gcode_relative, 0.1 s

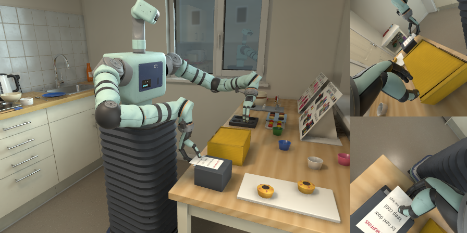R 433 -181 80, 72 6 -70, -69 -5 -72, 24, tips 12 21 104, 18 58 105, 3 58 105. L 510 194 152, 0 0 -100, -21 98 0, 27, tips 13 -20 104, 17 -59 105, 3 -61 105. Base. Camera 844 -944 515, -53 80 -29, 84 55 -2

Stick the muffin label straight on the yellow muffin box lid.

T1 G91 G1 X0.0 Y0.0 Z0.0 A0.0 B0.0 C0.0 S14.4
T1 M100 (thumb) 0.0 1.5 0.0
T1 M100 (index) 0.0 -1.0 0.0
T1 M100 (middle) 0.0 -1.2 0.0
T2 G91 G1 X0.0 Y0.0 Z0.0 A0.0 B0.0 C0.0 S29.1
T2 M100 (thumb) 0.0 4.0 1.2
T2 M100 (index) 0.0 -2.7 0.6
